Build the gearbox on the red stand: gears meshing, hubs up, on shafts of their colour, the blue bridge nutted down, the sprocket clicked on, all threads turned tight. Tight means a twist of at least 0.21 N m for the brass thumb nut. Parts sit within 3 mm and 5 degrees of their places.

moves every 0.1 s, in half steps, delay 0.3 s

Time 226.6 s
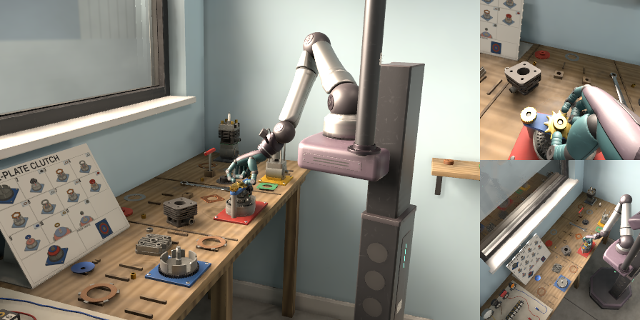C515 R502628645479588458411501546021t516522606i517572608m507544573r490541562l478540556e571513698

R504460498500504500500t499488510i499511508
R507444496500510500500t499494506i500505504r500499501
R512420494499530503500t498498502r500499501
R520402492497550504500t499500501
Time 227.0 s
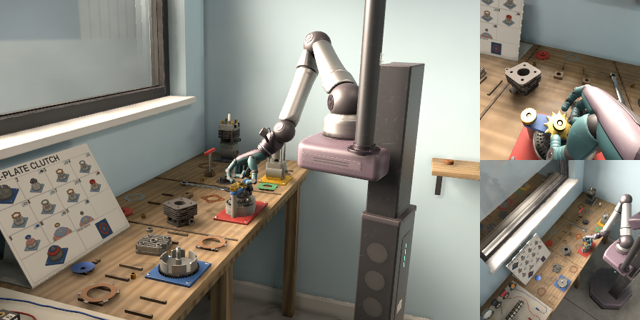C515 R502627645479588458411501546032t516515611i515580614m507543574r490541565l479540559e571512697

R524404490497556504500t501500500
R524418490497548504500e510406407
R517440493499532503500e515430425
R512460498499518503500e518452443
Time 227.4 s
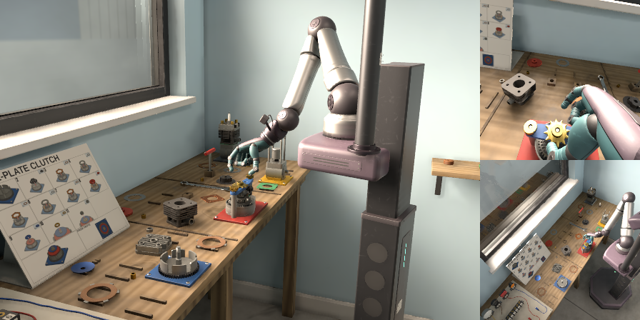C515 R504611645469587463423500564041t514508618i515585618m507543574r490540566l479540559e574492683

R508478498e512472467
R506492499e508488485
Re503498496
R503500501500500500500
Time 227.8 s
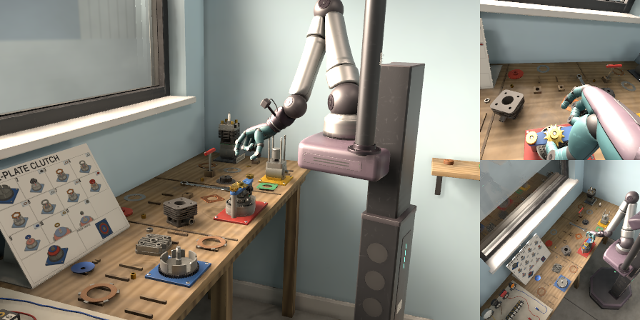C515 R506602644462587469436499577041t516508617i515585618m507543574r490540566l479540559e576483673

hold
hold
hold
hold
